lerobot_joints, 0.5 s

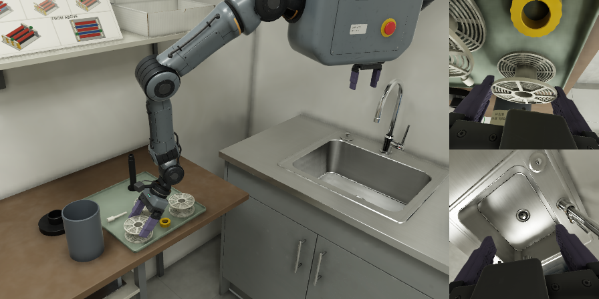R joints -45 120 9 129 -46 -6 141, 314 -380 371, 0 0 -100, 0 -100 0, 94. L joints 4 59 -73 73 -24 -49 8, 129 590 43, -10 57 -82, -99 -16 0, 89. Torso joints 762. Base. Camera -923 738 888, 81 -34 -47, -37 -93 4
{"right_j1.pos": -44.7, "right_j2.pos": 120.2, "right_j3.pos": 8.8, "right_j4.pos": 129.1, "right_j5.pos": -45.8, "right_j6.pos": -5.9, "right_j7.pos": 141.2, "right_grip.pos": 100, "left_j1.pos": 3.9, "left_j2.pos": 59.4, "left_j3.pos": -73.5, "left_j4.pos": 73.0, "left_j5.pos": -23.6, "left_j6.pos": -49.3, "left_j7.pos": 8.1, "left_grip.pos": 95, "t1.pos": 761.9, "forward.pos": 0.0, "left.pos": 0.0, "turn_left.pos": 0.0}

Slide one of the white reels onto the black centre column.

{"right_j1.pos": -44.7, "right_j2.pos": 120.2, "right_j3.pos": 8.7, "right_j4.pos": 129.1, "right_j5.pos": -45.9, "right_j6.pos": -5.9, "right_j7.pos": 141.2, "right_grip.pos": 100, "left_j1.pos": 8.4, "left_j2.pos": 70.7, "left_j3.pos": -72.1, "left_j4.pos": 91.1, "left_j5.pos": -28.1, "left_j6.pos": -55.2, "left_j7.pos": 2.0, "left_grip.pos": 87, "t1.pos": 761.8, "forward.pos": 0.0, "left.pos": 0.0, "turn_left.pos": 0.0}
